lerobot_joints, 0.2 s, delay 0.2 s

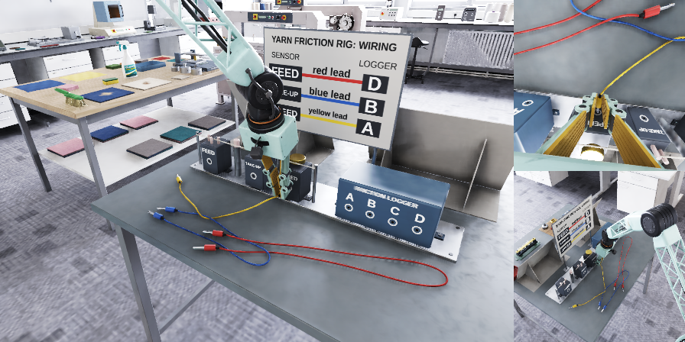R joints 21 36 102 14 26 -33, 846 -275 74, 30 0 -95, 0 100 0, 14. Torso joints 52. Camera 149 -687 582, 71 51 -48, 57 -82 -2
{"j1.pos": 21.0, "j2.pos": 36.2, "j3.pos": 102.1, "j4.pos": 14.1, "j5.pos": 26.1, "j6.pos": -32.6, "grip.pos": 8, "t1.pos": 52.5}

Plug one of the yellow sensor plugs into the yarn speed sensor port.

{"j1.pos": 20.8, "j2.pos": 36.9, "j3.pos": 100.7, "j4.pos": 14.1, "j5.pos": 26.5, "j6.pos": -32.4, "grip.pos": 0, "t1.pos": 52.5}
